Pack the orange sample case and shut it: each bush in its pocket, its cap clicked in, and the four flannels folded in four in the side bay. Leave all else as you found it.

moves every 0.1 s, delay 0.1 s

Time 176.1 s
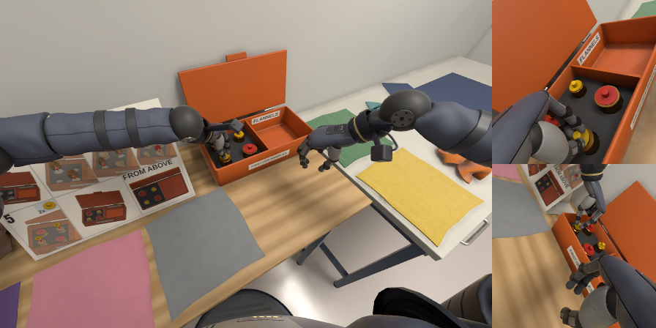C550 R548599333500600500411500545026t515526625i524567625m506567625r490540566l479539559e633555275 L485609355515599499488501401005t514465624i524447626m505444624r490457556l478458550e401549298 E492550

R500500500
hold
L499501500
L499502500
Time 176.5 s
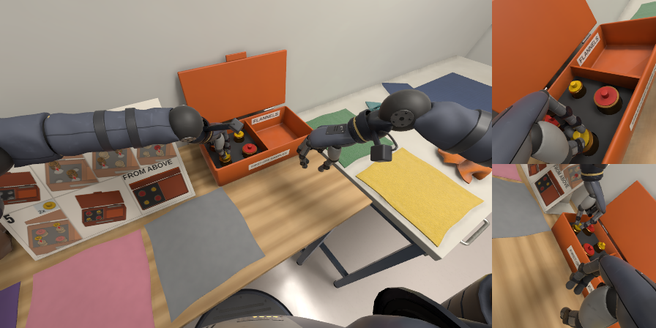C550 R547599333500600500411500545026t515526625i524567625m506567625r490540566l479539559e633555276 L485609355516599499488501401005t514465624i524447626m505444624r490457556l478458550e401550298 E492550

L500503500
L500503500
L500504500
L500503500
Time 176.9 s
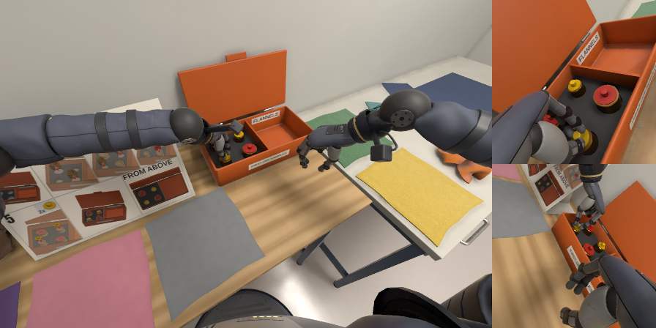C550 R547599333500600500411499545026t515526625i524567625m506567625r490540566l479539559e633555276 L485611355516599499488501401005t514465624i524447626m505444624r490457556l478458550e401550298 E492550

L500503500
L500504500t500488496m500507496
Lt500487496i499504498m500508496
L499503500t500485495i499505498
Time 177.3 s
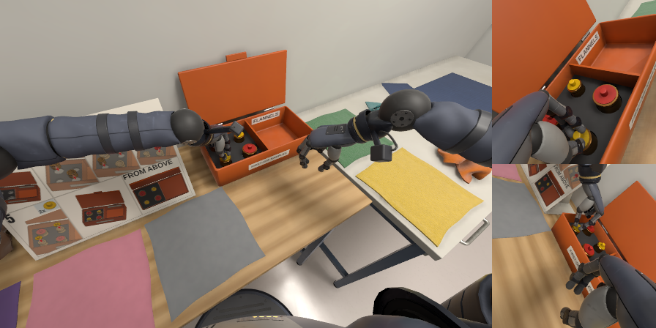C550 R547599333500600501411499545026t515526625i524567625m506567625r490540566l479539559e633555276 L485611355516599499488501401004t514466624i524447626m505444623r490457556l478458550e401551298 E492550

Lt501484495m500509496
hold
hold
L500505500
L500506500
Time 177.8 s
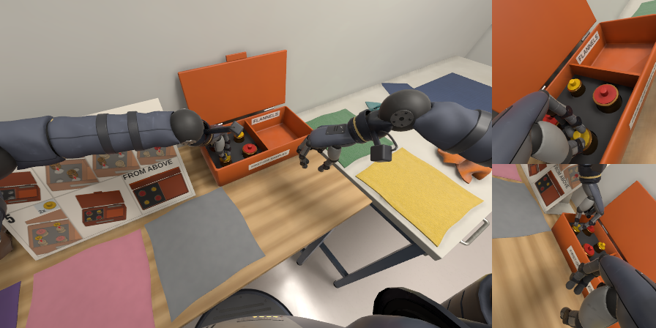C550 R547599333500600501411499545026t515526625i524567625m506567625r490540566l479539559e633555276 L485611355516599499488501401004t515465624i524447626m506444624r490457556l478458550e401551298 E492550

L500508500
L500510500
L500512500
L500513500
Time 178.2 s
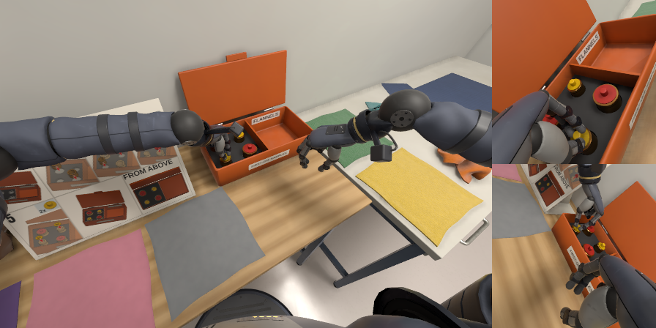C550 R547599333500600501411499545026t515526625i524567625m506567625r490540566l479539559e633555276 L485611355516599500488502401004t515465624i524448626m506444624r490457556l478458550e401552299 E492550

L500514500t502484494i497508496m500505498
L500515501
hold
L499515501
hold
